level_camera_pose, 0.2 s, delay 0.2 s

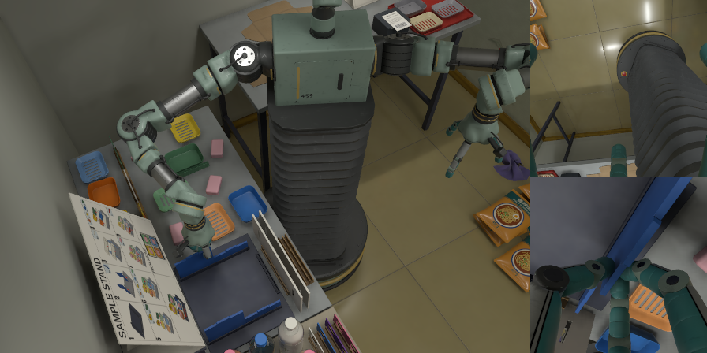R -236 1316 664, 3 100 -7, -47 8 88, 2, tips 0 -12 146, 5 5 146, -6 5 146. L 491 1041 796, 0 100 0, -67 1 -74, 142, tips 0 82 147, 71 -41 147, -71 -41 147. Base. Camera 1419, -3 82 58, 100 4 0
R441829416503600493453508588002t500500500i500500500m500500500 L623760449500600500433501426142t500500500i500500500m500500500 B500500500

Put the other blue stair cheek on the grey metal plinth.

R441829416503600493453508588005t500497500i502501500m498501500
